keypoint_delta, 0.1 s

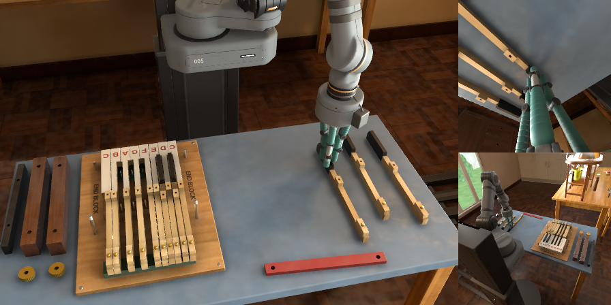R 243 802 858, -1 100 0, -98 -1 -19, 17. Base. Camera 840, 0 67 74, 100 0 0

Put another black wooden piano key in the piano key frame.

R500487500495500499505500501
